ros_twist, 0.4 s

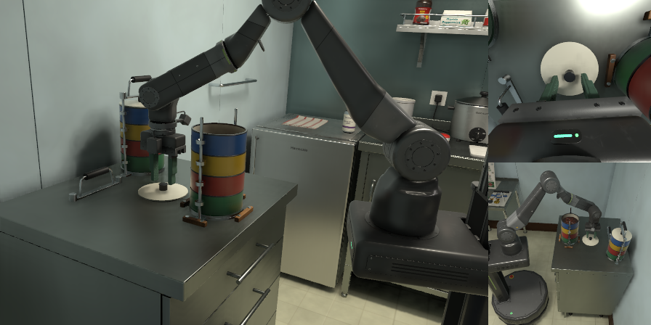R 661 -22 46, 0 0 -100, -96 28 0, 44. Base. Camera 289 916 404, 16 -94 -29, -98 -18 6

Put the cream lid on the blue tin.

twist: {linear: {x: 0.000, y: 0.000, z: -0.038}, angular: {x: 0.00, y: 0.00, z: 0.00}}
gripper: {position: 0.044}
cmd_vel: {linear: {x: 0.000, y: 0.000}, angular: {z: 0.000}}
